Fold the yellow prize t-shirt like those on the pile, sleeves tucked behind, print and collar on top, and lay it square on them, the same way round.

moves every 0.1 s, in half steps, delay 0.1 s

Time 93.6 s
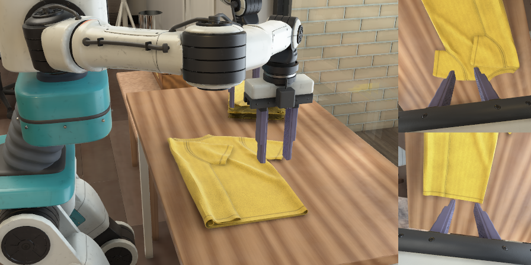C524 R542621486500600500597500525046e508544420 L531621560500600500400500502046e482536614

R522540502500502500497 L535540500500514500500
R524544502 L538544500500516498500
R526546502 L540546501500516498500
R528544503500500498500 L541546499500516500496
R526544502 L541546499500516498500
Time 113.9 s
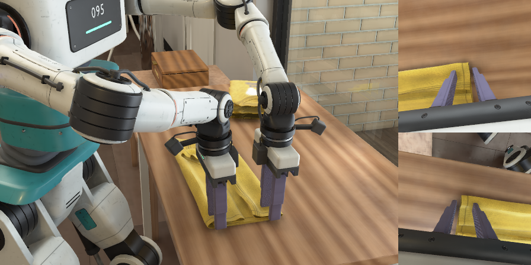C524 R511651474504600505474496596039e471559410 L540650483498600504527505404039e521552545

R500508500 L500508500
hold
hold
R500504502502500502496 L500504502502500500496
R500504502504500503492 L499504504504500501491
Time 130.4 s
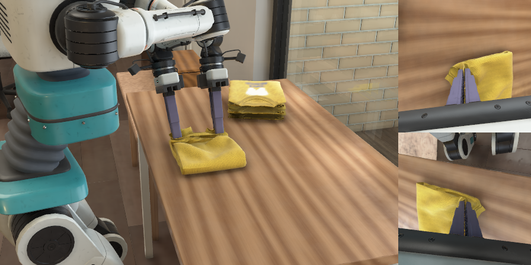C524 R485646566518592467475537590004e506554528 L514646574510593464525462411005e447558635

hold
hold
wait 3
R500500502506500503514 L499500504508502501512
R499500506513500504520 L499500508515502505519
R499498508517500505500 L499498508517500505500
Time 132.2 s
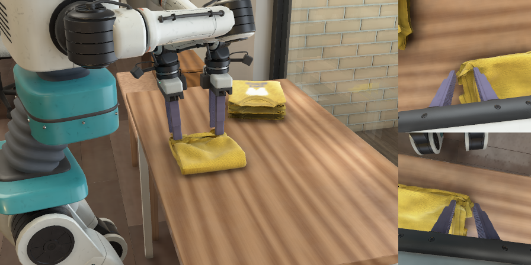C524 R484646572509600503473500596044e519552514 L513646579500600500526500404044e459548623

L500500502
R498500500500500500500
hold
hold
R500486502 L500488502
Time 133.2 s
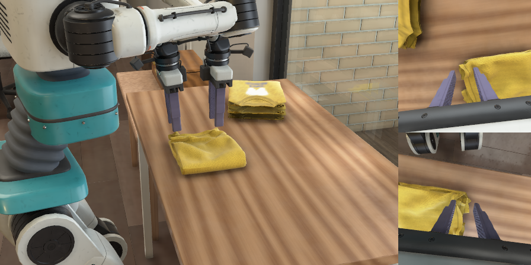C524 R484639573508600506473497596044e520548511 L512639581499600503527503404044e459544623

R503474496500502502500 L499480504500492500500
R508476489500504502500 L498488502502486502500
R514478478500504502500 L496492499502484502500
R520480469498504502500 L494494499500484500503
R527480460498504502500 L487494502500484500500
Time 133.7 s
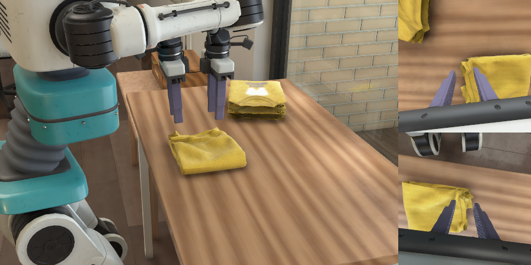C524 R486631568506600505476497597044e524544506 L512634581498600504538504407044e458541624

R532478453500504502500 L483492503502484500500
R536478443500504502500 L479492503502484502500
R539480438498504502500 L475492502500484502500
R544480434498504502500 L471494505500482500500
R546478431498506502500 L465494504502482500500
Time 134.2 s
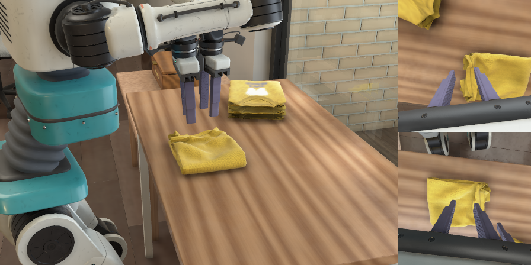C524 R497625553505600504480497598044e530540487 L505632582497600504552505415047e455539627

R547478429 L461492503502484502500
R547480429498504502500 L457492505500484502500
R547484429496504501500 L452494508500484502500
R544488430496504501500 L450498506500484502503
R542494434498506502500 L448498505502484502500e474486520
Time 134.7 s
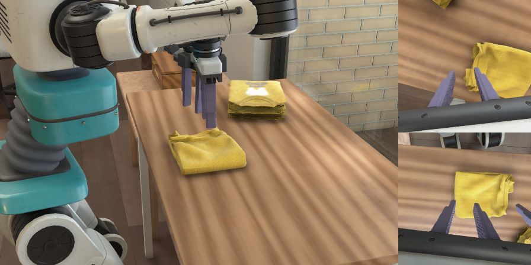C524 R508621535504600503484498599044e532538467 L494631583496600504563505423047e450536632

R541500438 L446498505502484500500e472484520
R538500444498504502500 L446500507500484500500e473490518
R533500451498504502500 L446502507500484502500
R527500460498506500500 L446500507502484502500
R522500467498506500500 L446500505502484502500
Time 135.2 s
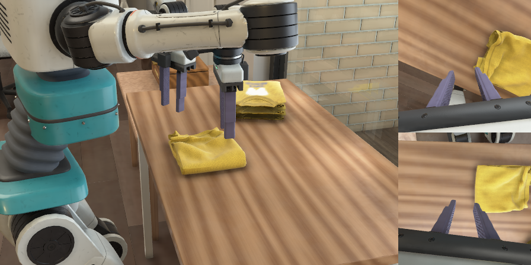C524 R518620520502600502488498599044e529539447 L480631585495600504575506434050e442533637

R514500478498504502500 L450500506500484502500
R508500487498504502500 L456500507500484502500
R503500494498504502500 L462500506502484502500
R500500498498504502500 L467500502502484502503
R500500500500504502500 L475500502502484502500
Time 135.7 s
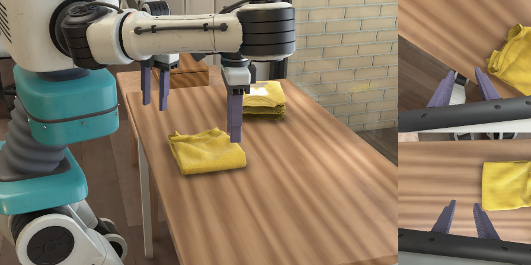C524 R521620515501600500493500600044e528540442 L467630586494600504585507447050e434533642

R500500500500504502500 L486502502500484502500
R500500500 L494500501500490500500
hold
L500500500
hold
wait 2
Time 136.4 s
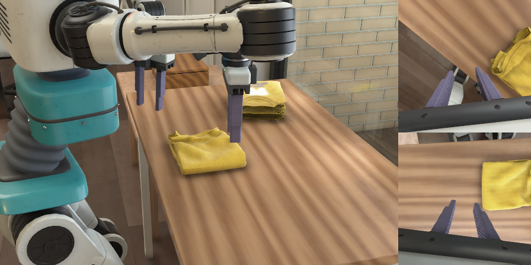C524 R521620515500600500494500600044e528540442 L465631587493600504588508454053e433533643

B504500500
B515500500
B526500500
B527500500
B517500500
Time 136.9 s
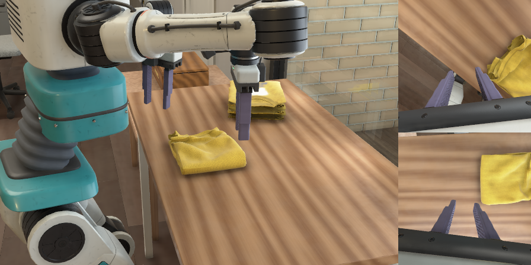C524 R529620520500600500494500600044e535540446 L473631591493600504588508454053e441533647

B505500496
B499500488
B498500477
B499500465
R500500498 B500500455
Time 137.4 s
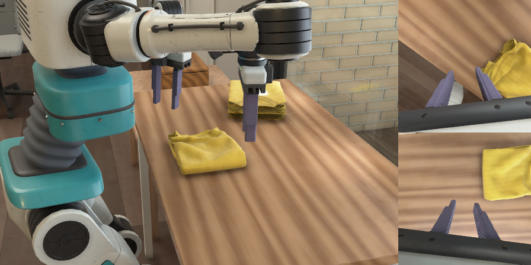C524 R530620515500600500499500600044e534540442 L477631589493600504586508450053e447533647

B500500446
R500500498500502500500 B500500439
L500500498 B500500433
B500500428
B500500424
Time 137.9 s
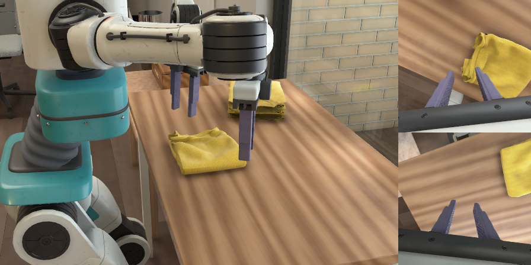C524 R525620488500600500526500597044e508540416 L493631573495600506570508429053e480533636

B500500422
B500500422
B500500424
B500500428
B500500433
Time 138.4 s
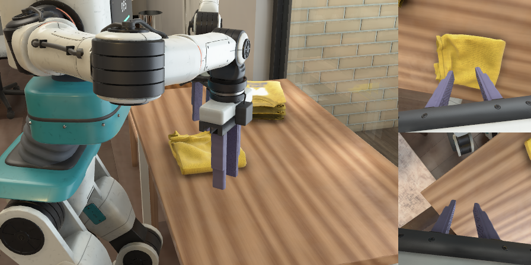C524 R511620461500600500553500585044e474540396 L505631551496600507547508412053e511533615

B500500439
B500500447
B500500456
B500500466
R502500502 B500500477
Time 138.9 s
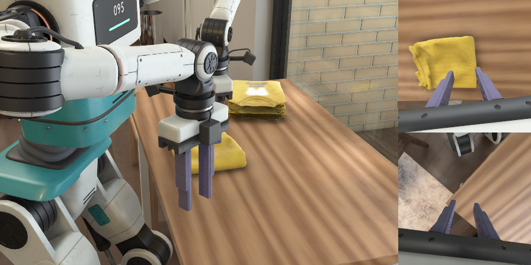C524 R499620446500600500567500574044e453540389 L509631536498600508530508405053e525533600

B500500488
L502500502
hold
hold
hold
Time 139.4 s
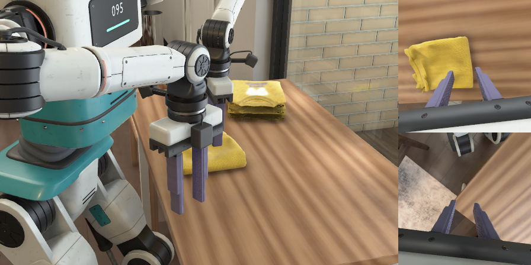C524 R497620444500600500569500572044e448540389 L510631534498600507527508404053e528533596

L500506500
L500514498
L500520498
L500522498
L500524498
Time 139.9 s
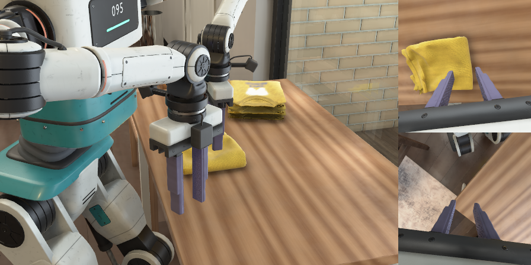C524 R497620444500600500569500572044e447540389 L510634534498600508528508404053e529535594

L502528498
L502528498
L501528496500500500497
L501528496
L500530498
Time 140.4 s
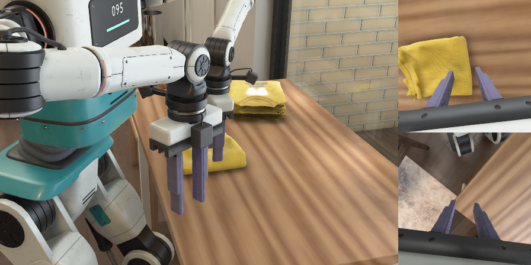C524 R497620444500600500569500572044e447540389 L510642533498600508527508404049e531540592

L500528498500502500500
L500526498
L502524498
L502524498e502508486
L500520498e502508488
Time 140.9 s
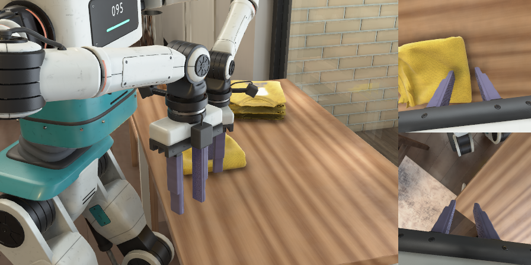C524 R497620444500600500569500572044e447540389 L510650532498600508527508404050e532544589

L500516498e501508492
L500510498500500500500e501506494
hold
hold
L500504500
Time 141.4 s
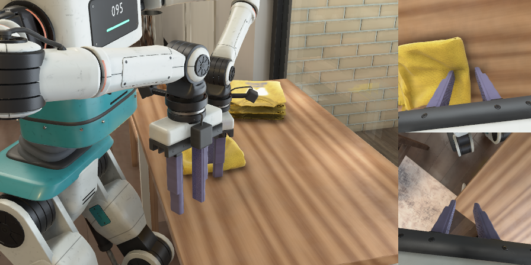C524 R497620444500600500569500572044e447540389 L510651532498600509527509404050e532545587

hold
L500504500500500500494
hold
L500504502502500500490
L499504504506500501500
L499506504506500501486
L500506502504500501500
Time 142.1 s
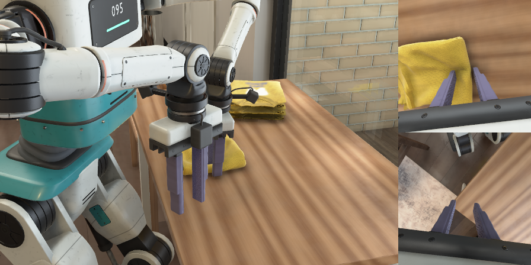C524 R497620444500600500569500572044e447540389 L510651533497599513526513404036e532545585

L500504502504500501495
L499504504504500501500
L499504504502500500496
L499504504502500500500
L499504504502500500495
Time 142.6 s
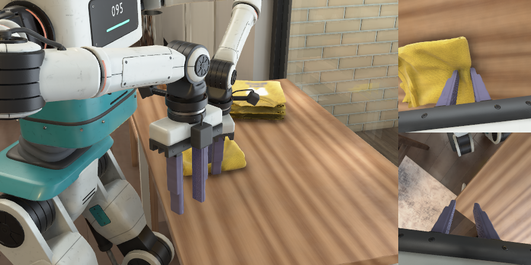C524 R497620444500600500569500572044e447540389 L510651534496599516526517405028e533545583

L499506504502500500500
L499506504502500500495
L497504506504500503500
L499504504504500503495
L497506506504500501500
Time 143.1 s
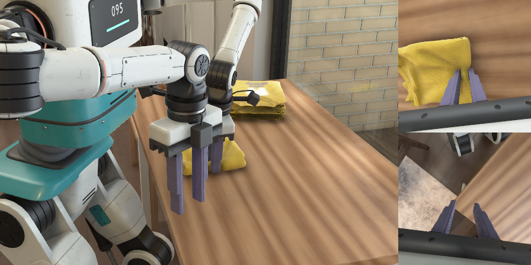C524 R497620444500600500569500572044e447540389 L510651534495598519526520405017e533545582

L497506506506500501494
L497504506506500501500
L499506506506498501496
L499506508506498501500
L499506506508500503495
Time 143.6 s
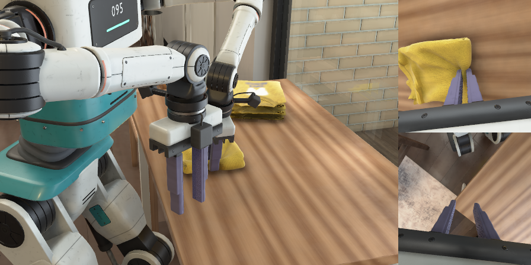C524 R497620444500600500569500572044e447540389 L509651535494597523526524407010e533546580

L499506506510500504495
L499506508510500502500
L499504508512500502500
L499504508512500502500
L499506506508500501500
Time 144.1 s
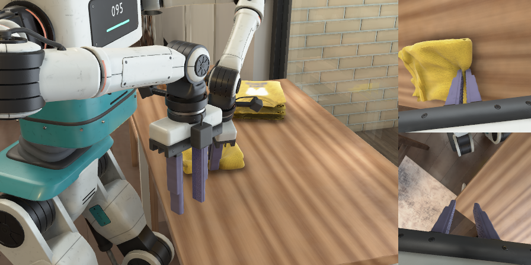C524 R497620444500600500569500572044e447540389 L509651536491594532525533409008e533547575

hold
hold
L497498504
L497490506
L499484506
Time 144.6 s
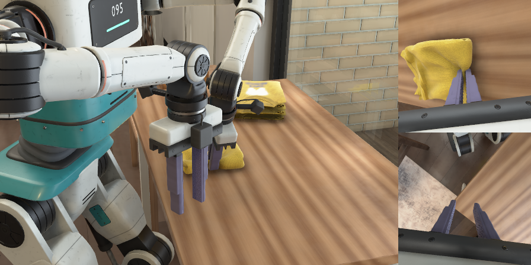C524 R497620444500600500569500572044e447540389 L509650537491593534525535410007e533546574

L499478504
L500472502
L497470504
L499468506
L499466506498500500500
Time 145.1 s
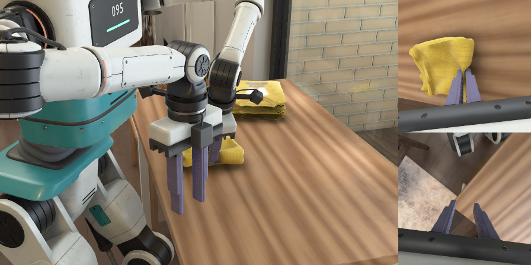C524 R497620444500600500569500572044e447540389 L509643538491594534525535410007e533542577

L497464508
L498462510498500500500
L498458510498500500500
L496456513496500499500
L497456518494500499500e487464540
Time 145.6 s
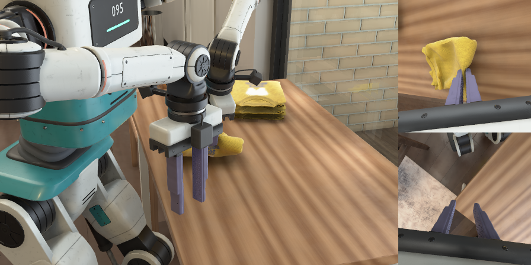C524 R497620444500600500569500572044e447540389 L508633540492595532525533409007e531535585

L497454518492500499500e484466546
L497452520490500498500
L497452520490500498500
L496452522490500498500
L496452522490500496500
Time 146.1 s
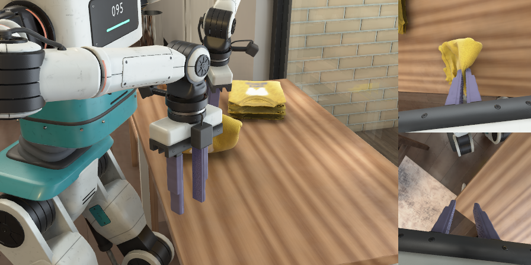C524 R497620444500600500569500572044e447540389 L507621545493597523526524407007e527528597

L496452522490502496500
L498454522490502498500
L498456522490502498500
L498458522490502498500
L501460520492502499500
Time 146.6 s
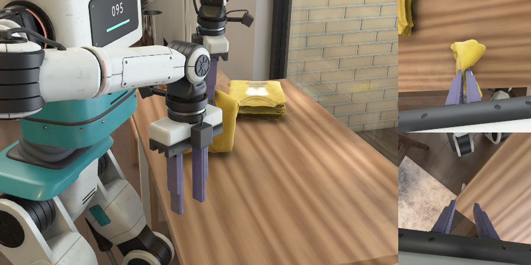C524 R497620444500600500569500572044e447540389 L507608551497599513525514404007e517525615

L501464520492502499500
L501468518492502499500
L503470519494502497500
L505472519496502499500
L506474515494502499500
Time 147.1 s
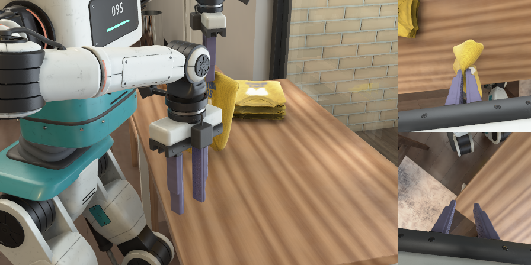C524 R497620444500600500569500572044e447540389 L507597557499600505523505403007e506528630

L506478515494502499500
L506482513496504499500
L504484511
L503488509498502500500
L503494507
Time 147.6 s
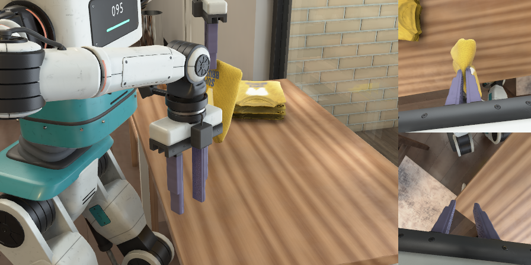C524 R497620444500600500569500572044e447540389 L508592560500600501521501402007e501532635

L502498502
hold
hold
hold
hold
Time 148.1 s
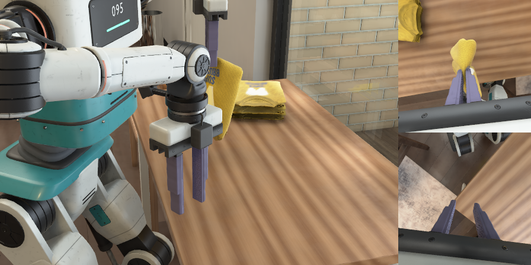C524 R497620444500600500569500572044e447540389 L509592561500600500520500402007e500532635

hold
hold
hold
hold
hold
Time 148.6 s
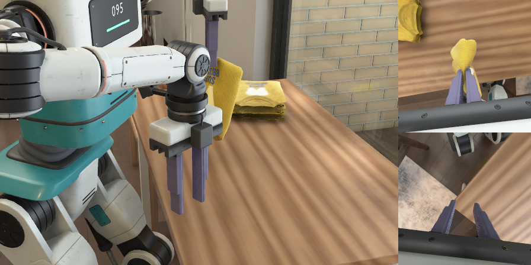C524 R497620444500600500569500572044e447540389 L509592561500600500520500402007e500532635

hold
hold
hold
hold
hold
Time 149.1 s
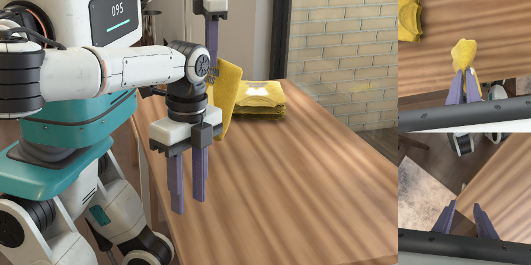C524 R497620444500600500569500572044e447540389 L509592561500600500520500402007e500532635

hold
hold
L512500502498502500500
L526500502498504500500e495500503
L534500506498506500500
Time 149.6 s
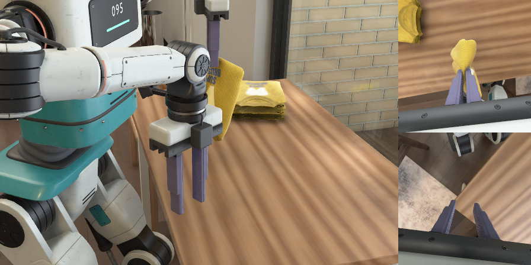C524 R497620444500600500569500572044e447540389 L510592561500600500519500402007e500532635

L534498506498508498500
L535500508498508498500
L537500508498506500500
L539500511496506499500
L541498511496508499500
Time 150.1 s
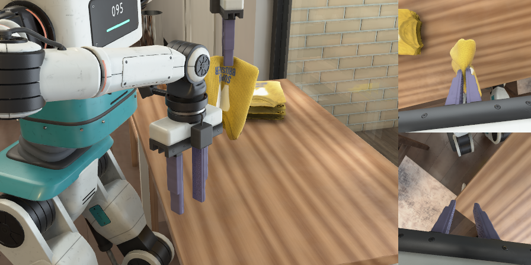C524 R497620444500600500569500572044e447540389 L521592563500600497512497401007e499534637

L540498513496508499500
L540500515496508497500
L544500518496508497500
L546500518496510499500
L547502520496510499500
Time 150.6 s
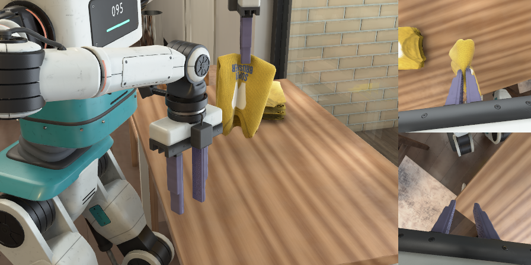C524 R497620444500600500569500572044e447540389 L533592568500600494504494400007e498537638

L551504525494510499500
L548504528494510499500
L544506530494508499500
L535506532492506499500
L526508535492504499500
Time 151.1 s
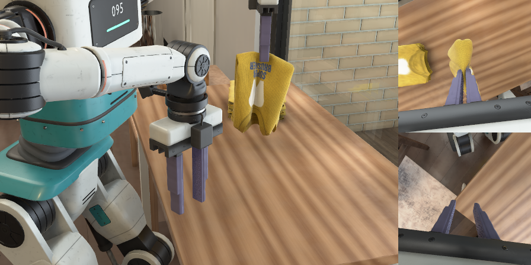C524 R497620444500600500569500572044e447540389 L545593576499599487496487401007e496540639

L518512540492502499500
L511516542492500499500
L508520546492500501500
L508524548492500501500
L508526548492500501500
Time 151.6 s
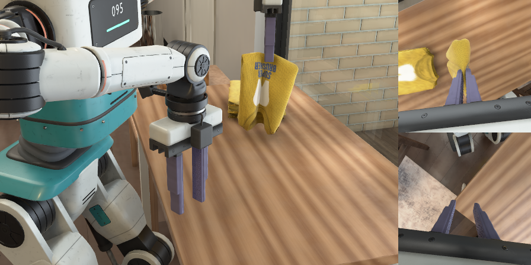C524 R497620444500600500569500572044e447540389 L548597586499598480495480402007e491544643

L506526550492500501500
L504526549492500501500
L502524549492500499500
L500522547492500499500
L498522546494500499500
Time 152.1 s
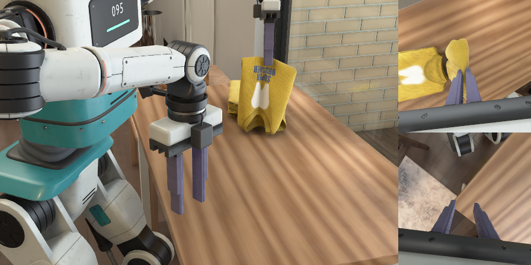C524 R497620444500600500569500572044e447540389 L549604600499596472495472404007e482550647

L496520546496500501500
L494520546496500501500e479518503
L494520546494500499500
L497518544496500499500
L495516542498500502500
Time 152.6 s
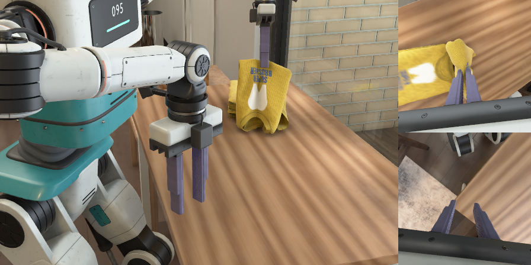C524 R497620444500600500569500572044e447540389 L548610614499594467495467406007e475555649

L497514542496500501500
L497514542
L497514540498500500500
L498512536
L496510536498500500500
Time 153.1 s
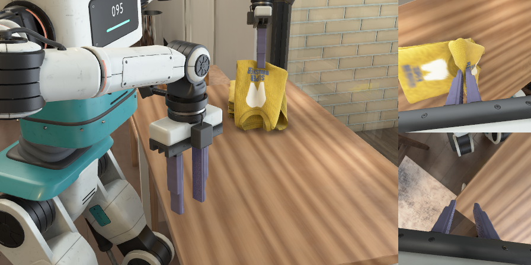C524 R497620444500600500569500572044e447540389 L547614625498593464496464407007e473555649

L496510536
L498510534
L499508530
L498506526500500500500
L497504516
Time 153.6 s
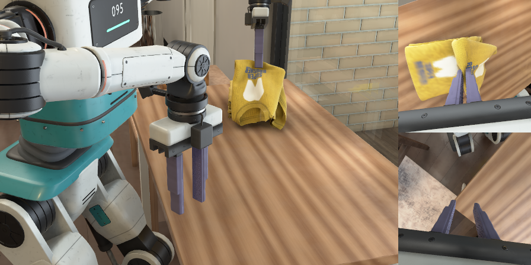C524 R497620444500600500569500572044e447540389 L547617633499593463495463407007e473555650

hold
hold
hold
hold
L501502508498500500500
L499504516
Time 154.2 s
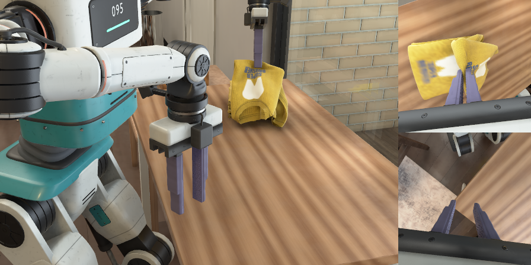C524 R497620444500600500569500572044e447540389 L546617635499593463495463407007e473555650

L501508520
L500508522
L500510526
L500512526
L500512526
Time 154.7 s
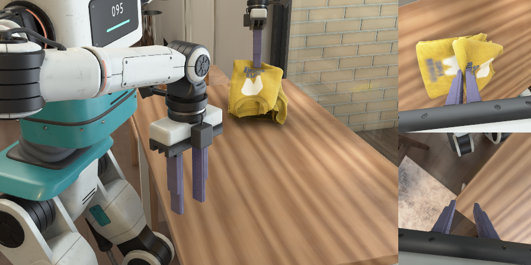C524 R497620444500600500569500572044e447540389 L546620641499593462496462407007e474555649

L500512526
L502514525
L502516525
L500516522
L499514520498500502500
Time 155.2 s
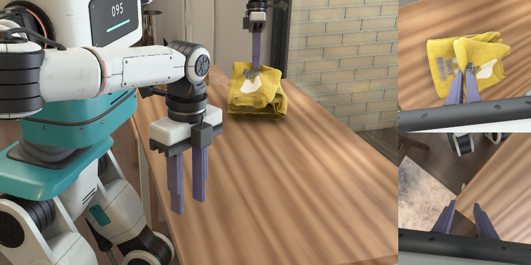C524 R497620444500600500569500572044e447540389 L546623647499593462496462407007e476554649

L501512518
L501510516
L500506510500500498500
hold
hold
